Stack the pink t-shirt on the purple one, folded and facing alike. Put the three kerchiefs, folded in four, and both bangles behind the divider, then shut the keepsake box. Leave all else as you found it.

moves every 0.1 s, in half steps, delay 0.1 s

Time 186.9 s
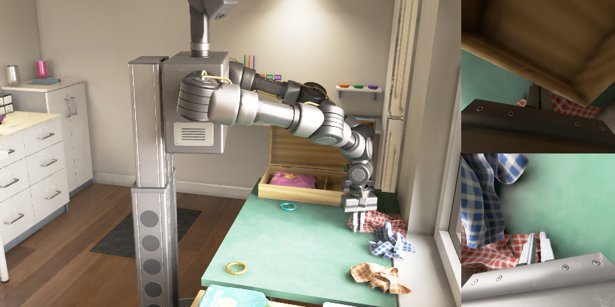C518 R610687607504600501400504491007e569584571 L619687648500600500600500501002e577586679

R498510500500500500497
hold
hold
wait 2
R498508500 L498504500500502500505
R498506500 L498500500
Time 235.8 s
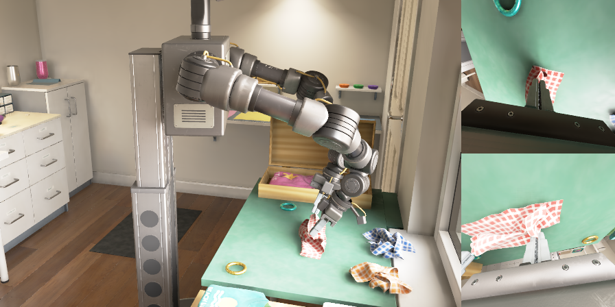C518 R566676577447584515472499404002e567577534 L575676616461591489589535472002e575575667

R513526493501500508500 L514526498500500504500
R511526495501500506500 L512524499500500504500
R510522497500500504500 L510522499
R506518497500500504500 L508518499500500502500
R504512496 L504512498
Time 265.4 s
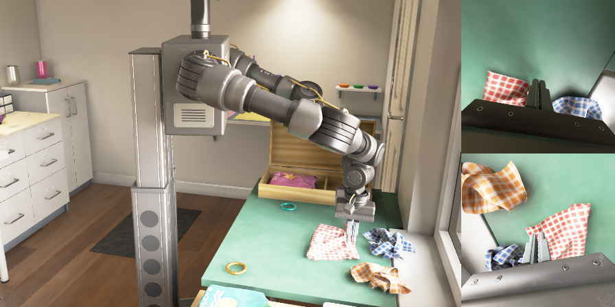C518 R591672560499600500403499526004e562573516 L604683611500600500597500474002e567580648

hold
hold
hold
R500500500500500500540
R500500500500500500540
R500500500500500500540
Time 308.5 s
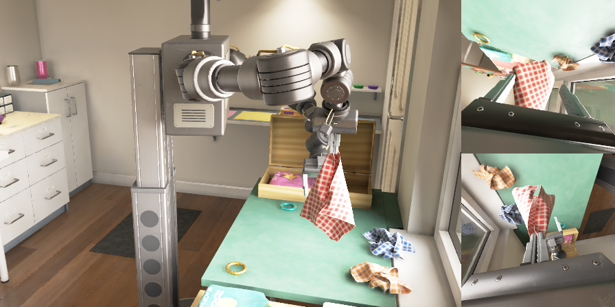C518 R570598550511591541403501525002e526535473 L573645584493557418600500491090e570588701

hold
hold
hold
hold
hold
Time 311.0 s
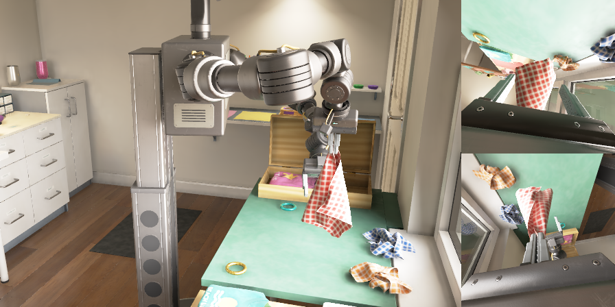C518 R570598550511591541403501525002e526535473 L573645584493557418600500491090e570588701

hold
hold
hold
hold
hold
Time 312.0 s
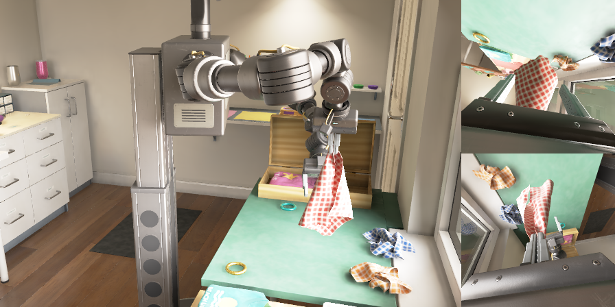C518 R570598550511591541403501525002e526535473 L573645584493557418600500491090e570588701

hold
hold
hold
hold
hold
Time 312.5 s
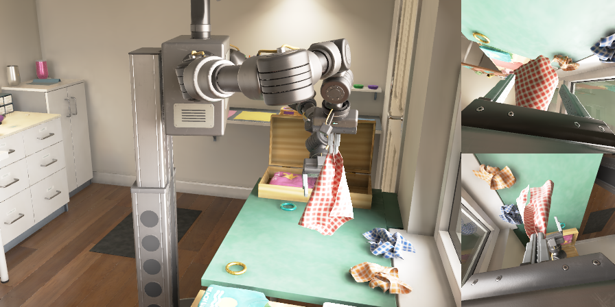C518 R570598550511591541403501525002e526535473 L573645584493557418600500491090e570588701

hold
hold
hold
hold
hold
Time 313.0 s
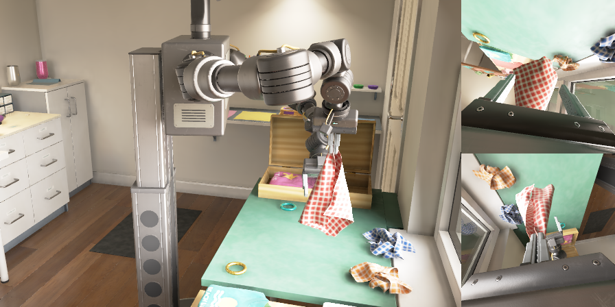C518 R570598550511591541403501525002e526535473 L573645584493557418600500491090e570588701

hold
hold
hold
hold
hold
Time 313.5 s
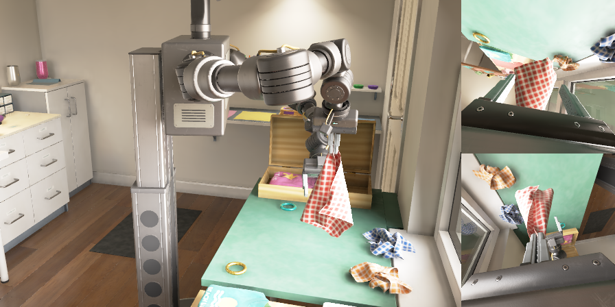C518 R570598550511591541403501525002e526535473 L573645584493557418600500491090e570588701

hold
R500500500500498500500
R500500500498496498500
R500500500498488496500
R498500502497480492500
R498500502495472489500
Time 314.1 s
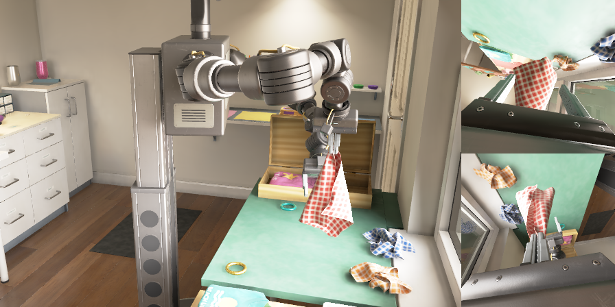C518 R571598550511591541402502522002e526535473 L573645584493557418600500491090e570588701

R500498500493466487500
R500498500494464485500
R500500500494464485500
R500500500494464485500
R500500500494464485500
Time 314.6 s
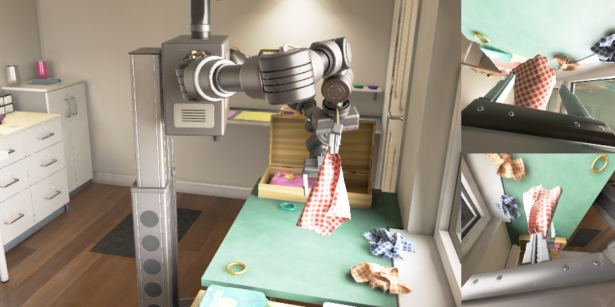C518 R570598550510591539401514493002e527535474 L573645584493557418600500491090e570588701

R500500500494464485500
R500500502494464485500
R500498502494466485500
R500498500494464485500e502490502
R500500500495464487500
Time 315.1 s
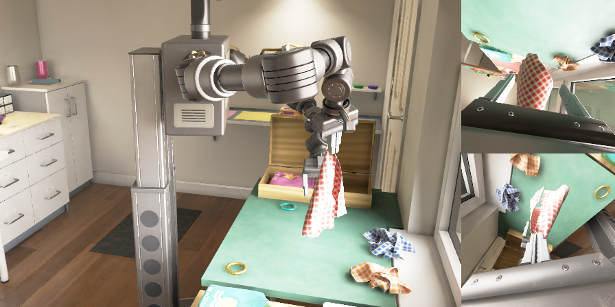C518 R570598551510592537411525462002e529534475 L573645584493557418600500491090e570588701

R500500500495464487500
R498500500493464487500
R500500500493464487500
R500500500493464487500
R500500500495464487500
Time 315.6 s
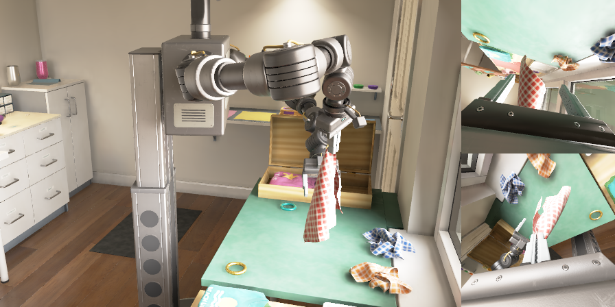C518 R570597550509593536431531435002e529533475 L573645584493557418600500491090e570588701

R500498500495464487500
R498500500495464487500
R500500500494464485500
R500500502494462485500
R500498502493462487500e504492502
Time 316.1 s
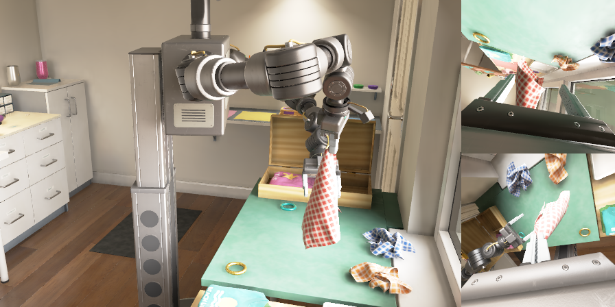C518 R570598550508594534459534415002e530533476 L573645584493557418600500491090e570588701

R500500500495464489500
R500500500495464489500
R500500500495464487500
R500498500495464487500
R498498500495464487500
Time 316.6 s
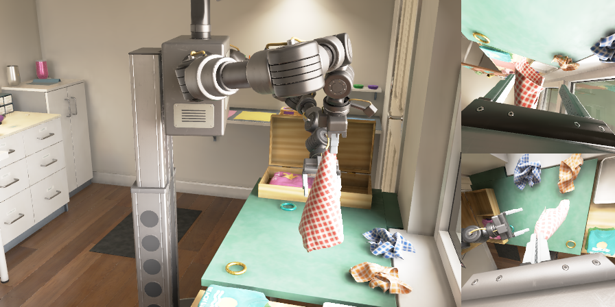C518 R571598550508594532496533406002e531532477 L573645584493557418600500491090e570588701

R500500500493462489500
R500500502493462489500e505488505
R500500502495462489500 L500500500
R500498500495464487500
R498500500495464487500
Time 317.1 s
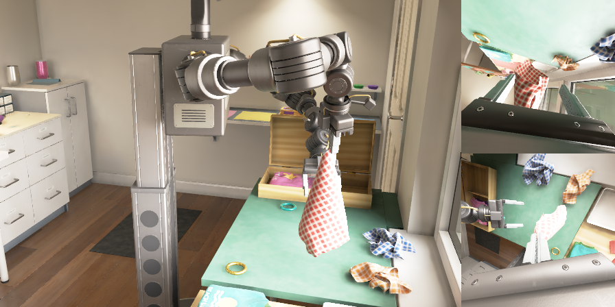C518 R570597551507595530527527408002e532530478 L573645584493557418600500491090e570588701

R498500500495464489500
R500500500495462489500
R500500500495464489500e501486506
R500500500495464489500e499474508
R500498500495462489500
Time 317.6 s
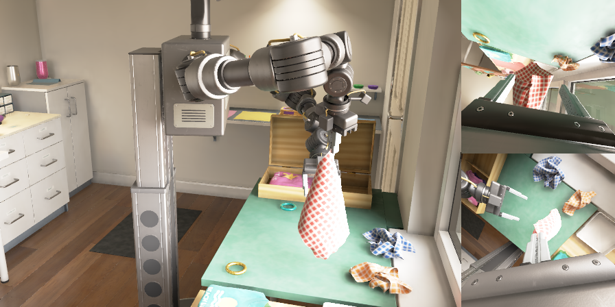C518 R570598550507595529558520421002e533529479 L573645584493557418600500491090e570588700

R500498500495462489500
R500500500495462491500
R500502500495462491500
R500500500495464489500
R498500500495464489500
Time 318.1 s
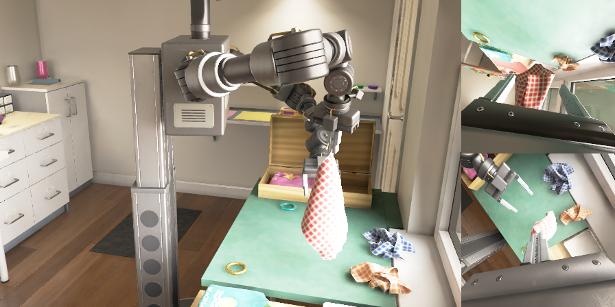C518 R570598550506596527582511444002e534526480 L573645584493557418600500491090e570588700

R498498500495464489500
R500500502497468492500
R502500502497472494500
R500500500496482496500
R500498500498490498500
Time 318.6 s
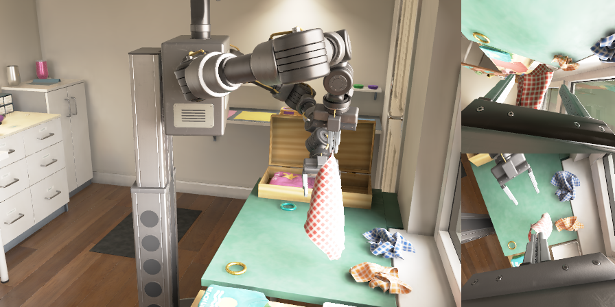C518 R570598550506597525595502470002e535526481 L572645584493557418600500491090e570588700

hold
hold
hold
hold
hold
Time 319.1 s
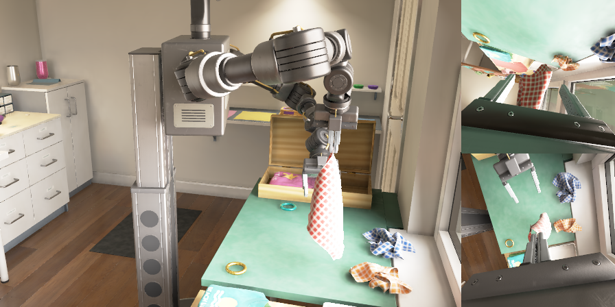C518 R570597550506597525597501474002e535526481 L573645584493557418600500491090e570588700

hold
hold
hold
hold
hold
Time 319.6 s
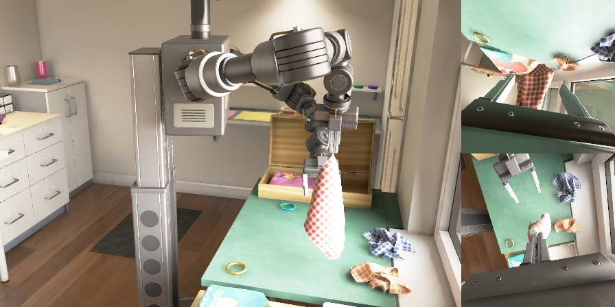C518 R570597550506597525597501474002e535526481 L573645584493557418600500491090e570588700

hold
hold
hold
hold
hold
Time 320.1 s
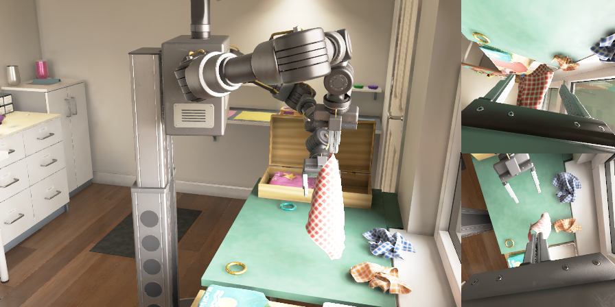C518 R570597550506597525597501474002e535526481 L573645584493557418600500491090e570588700

hold
hold
hold
R500500500500502500500 L498500500500500500494
R500500500500504500500 L498500500500498500500
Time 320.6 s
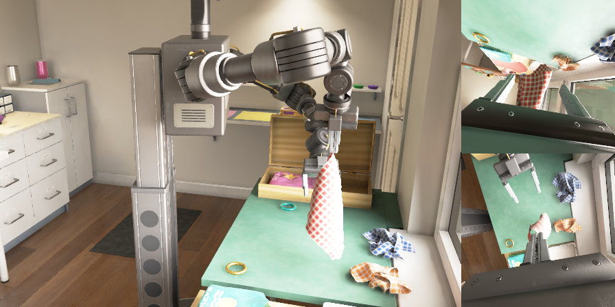C518 R570597550506597525597501474002e535526481 L573645584493557418600500491090e570588700

R500500500502510502500 L496500500500496500500
R500498500504518504500 L492498499500492500494
R500498500503524506500e495496495 L488498499498490500500
R500498500503528506500 L488498499498488500494
R502498500505532509500 L486498498498488500500
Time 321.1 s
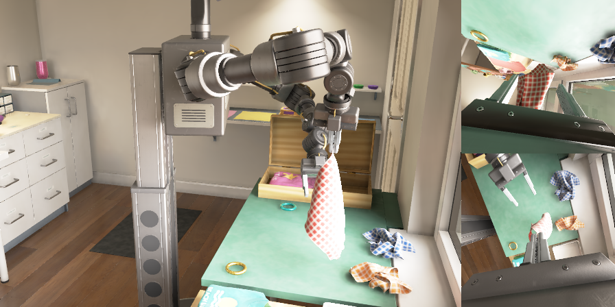C518 R571597550506596526593504463002e534526481 L571645583497557418600500496079e569590701

R502498500505532509500 L486500498498488500494
R502498498505532509500 L484500496498488500500
R502498498505532509500 L486498496498488502494
R502496500505532509500 L484500498498490502500
R500496500505532509500 L486498498498488500500e494510501
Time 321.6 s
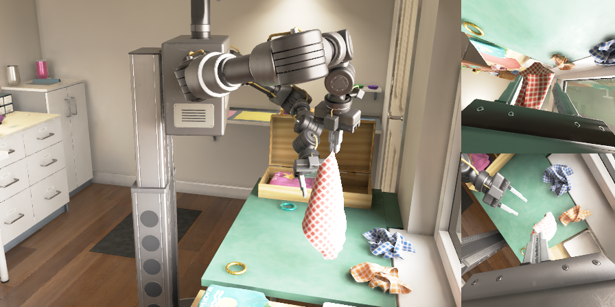C518 R571597550507596528578512439002e533527479 L568645583505556417600500507061e566594703

R500498500503532508500 L486500498498488500500e494512499
R502498500503532508500 L486500496498488500500e492516499
R502498500505532509500 L486500496498488500500e488520499
R502498500505532509500 L488498497498488498500e486522496
R500498498505530509500 L488500497498488498500
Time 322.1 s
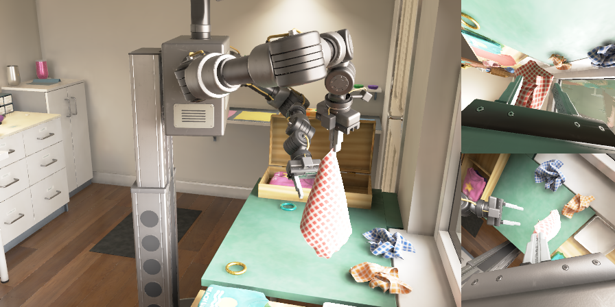C518 R572596550508595530555521419002e532528478 L564644582515554417598500518061e563599703

R502498498503530508500 L491500495498486500500
R502496500505532511500 L493500495498486500500
R502498500505532511500e496492500 L493500495498486500500
R502498500505532511500 L491500495498488500500
R502498500503532508500 L491500495498488500500
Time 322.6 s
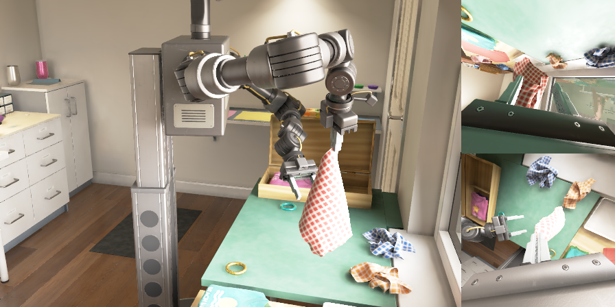C518 R572596550508595532528528408002e531527478 L562645581525553419596500529061e559605701

R500498500503530508500 L493502495498486498500
R502498500505530511500 L493502495496486498500
R502498500505532511500 L491500495496486500500
R502498500505530511500 L492500497498488500500
R500498500503526508500 L492500497498490500500
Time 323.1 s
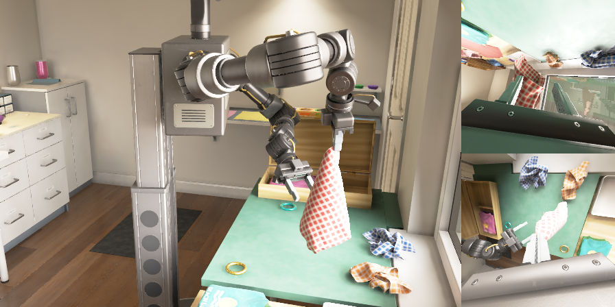C518 R573595550509594533499533406002e531528478 L560645579535551421591501540061e553612699

R500498500503522506500 L494500497498490498500
R500498500502514504500
R500498500502508502500 L498500500500496500500
hold
hold
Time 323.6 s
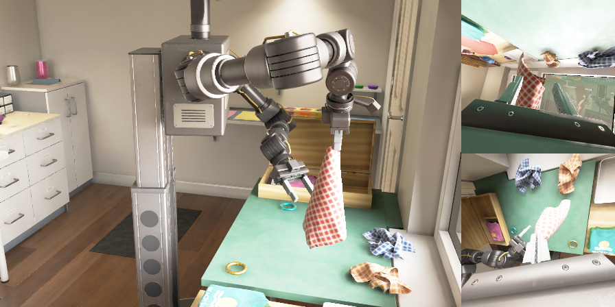C518 R573595550509594533485534407002e530528477 L559645579539550423589500546061e551616698

hold
R500500500
hold
hold
hold
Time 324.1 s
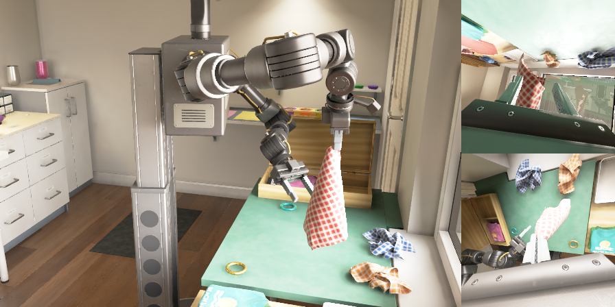C518 R573595550509594533485534407002e530528477 L559645579539550423589500546061e551616698

hold
hold
hold
hold
hold
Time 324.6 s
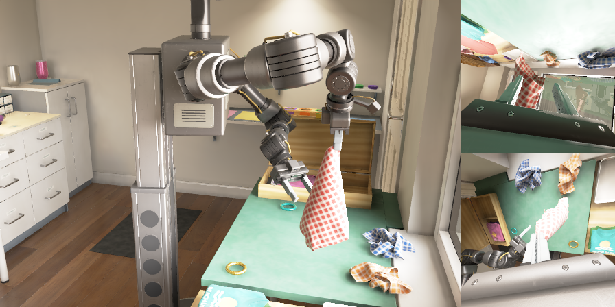C518 R573595550509594533485534407002e530528477 L559645579539550423589500546061e551616698

hold
hold
hold
hold
hold
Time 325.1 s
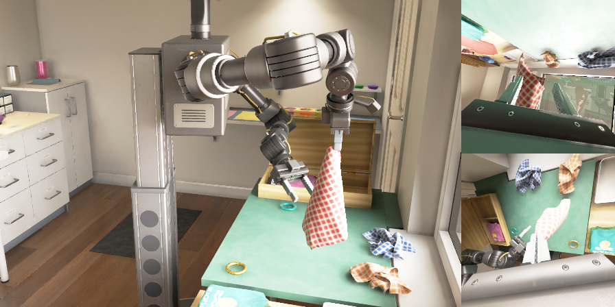C518 R573595550509594533485534407002e530528477 L559645579539550423589500546061e551616698

hold
hold
hold
hold
hold
hold
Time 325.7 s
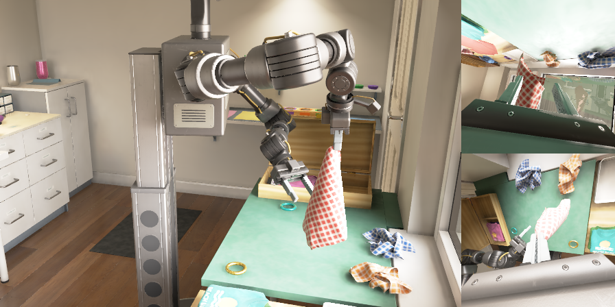C518 R573595550509594533485534407002e530528477 L559645579539550423589500546061e551616698

hold
hold
hold
hold
hold
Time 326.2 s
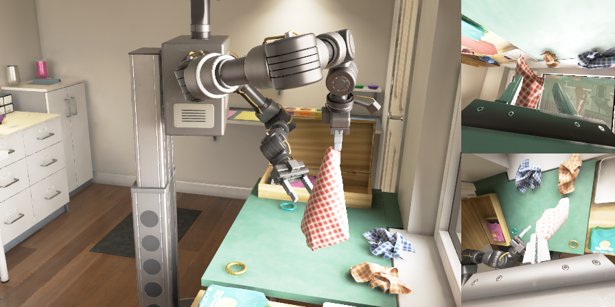C518 R573595550509594533485534407002e530528477 L559645579539550423589500546061e551616698

hold
hold
R500500500498496500500 L500500502
R500500500498490498500 L502502502500502500500
R500500500498486496500 L504502504500506500500
R500500502497482494500 L507502505500506500500
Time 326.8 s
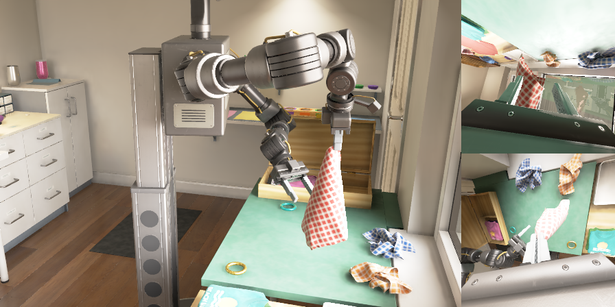C518 R573595550509594533491534406002e530528477 L559645579538550422590500544061e551615699

R500500502497478494500 L507502505500508500500
R500498502497476492500 L507502505500508500500
R500498500497476492500 L507500505500508500500
R500500500495476491500 L505500505500508500500
R500500500495476493500 L505502505500508500500
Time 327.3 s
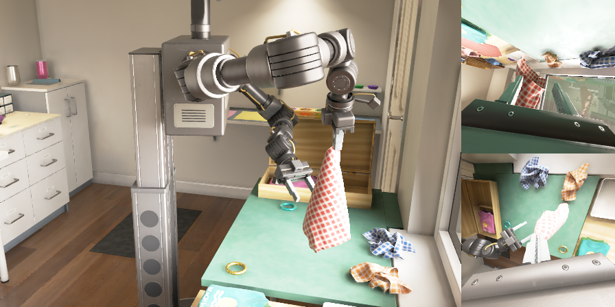C518 R573595550508594532510531405002e531528478 L561646580533550420592500539061e554612701

R500500500497476494500 L507502505500506500500
R500500500497476494500 L507502505500506500500
R500500500497476492500 L507502505500508500500
R500498500497476492500 L505502505500508500500
R500498500497478494500 L505502505500508500500e511484505
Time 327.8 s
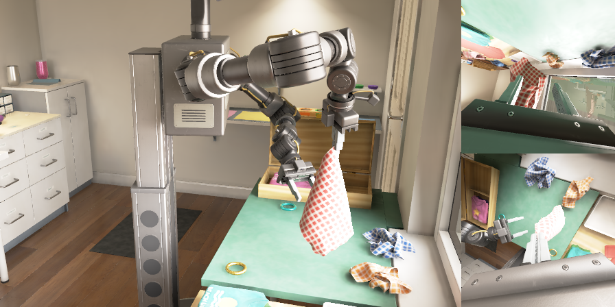C518 R573595550508595531532527409002e532527479 L562646582528550418595500533061e556609703

R500500500496482496500 Le510486503
R500500500496488496500 L504500502500504500500
R500500500498494498500 L502500502
hold
hold
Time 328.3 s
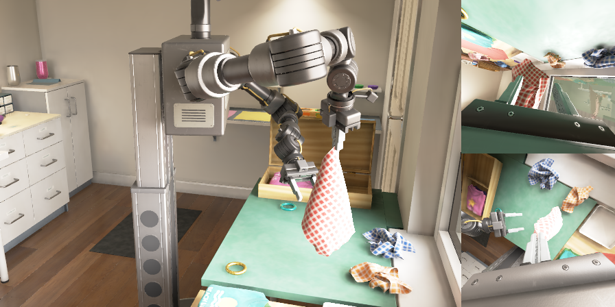C518 R573595550508595529543523413002e533527479 L563646582525550417596500529061e558606704

hold
hold
hold
hold
hold
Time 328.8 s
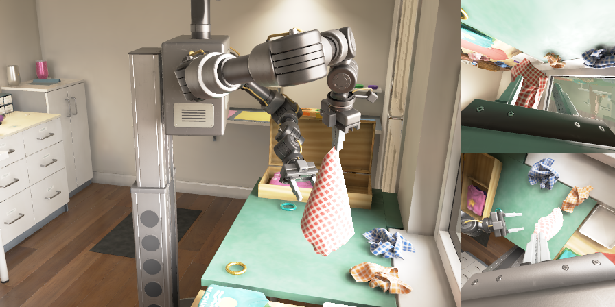C518 R573595550508595529543523413002e533527479 L563646582525550417596500529061e558606704

hold
hold
hold
hold
hold
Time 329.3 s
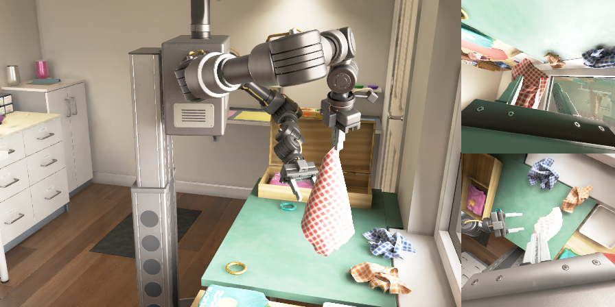C518 R573595550508595529543523413002e533527479 L563646582525550417596500529061e558606704

hold
hold
hold
L502500496498500498494
L503500492494498497500
L508502481489496495500
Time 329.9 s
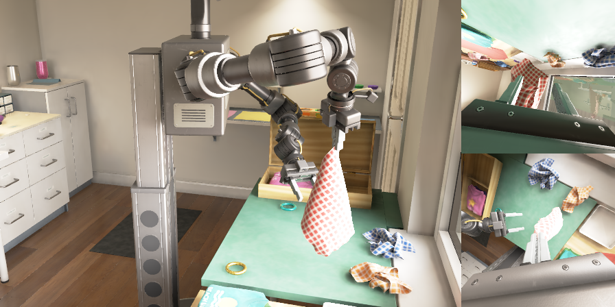C518 R573595550508595529543523413002e533527479 L564646582526549417596500529055e557606704

L512502467481494494494
L517502458473492491500
L520502454471490491494
L521504456475490491500
L517504460483494492494
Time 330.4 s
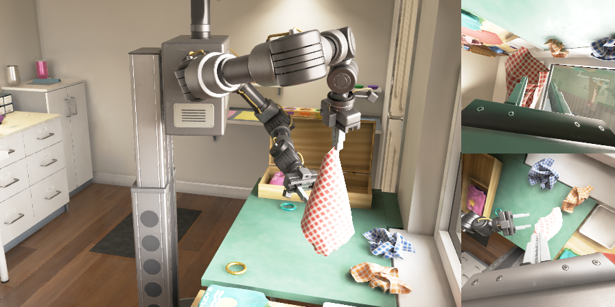C518 R573595550508595529543523413002e533527479 L568647572535529411593500536043e548618697

L514506465491496495500
L511506473496498500494
L508504483e504498480
L505502493500500500495e507496491
hold
